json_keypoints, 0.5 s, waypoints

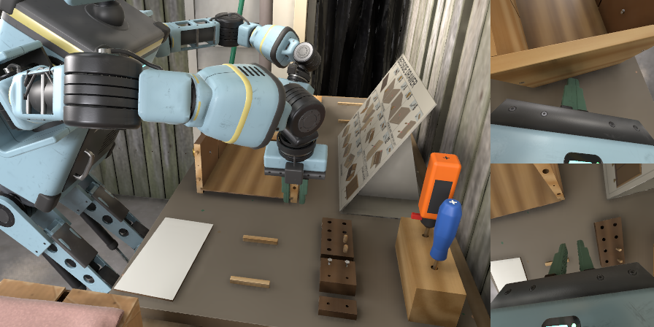R 585 -204 110, 1 26 -96, 100 0 1, 20. L 511 253 89, -29 -53 -79, -88 48 0, 0. Base. Camera 618 -916 551, -16 87 -46, 98 18 0
{"right": {"points": [584.1, -235.3, 225.4, 564.7, -203.7, 109.6, 604.8, -203.8, 109.8]}, "left": {"points": [545.6, 317.5, 183.9, 502.1, 258.2, 88.6, 519.7, 248.6, 88.6]}, "base": [0.0, 0.0, 0.000]}

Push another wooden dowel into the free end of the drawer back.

{"right": {"points": [678.1, -211.9, 208.8, 659.6, -237.1, 91.2, 699.8, -237.0, 91.8]}, "left": {"points": [608.1, 311.9, 164.6, 565.2, 252.7, 68.9, 582.7, 243.1, 69.0]}}
